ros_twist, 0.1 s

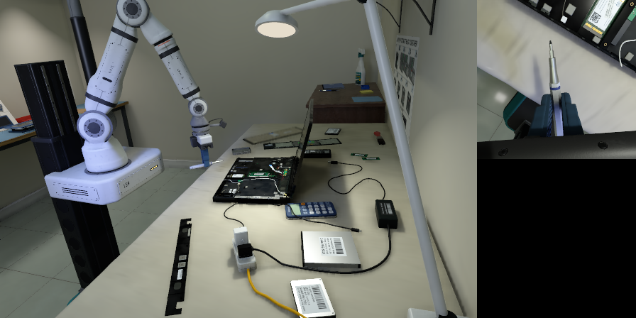R 357 201 68, 0 0 -100, 70 -71 0, 11. Base. Camera 962 -798 505, -39 85 -35, 92 39 -9

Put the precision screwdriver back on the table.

twist: {linear: {x: 0.024, y: -0.122, z: -0.020}, angular: {x: 0.01, y: -0.03, z: 1.29}}
gripper: {position: 0.009}
cmd_vel: {linear: {x: 0.000, y: 0.000}, angular: {z: 0.00}}
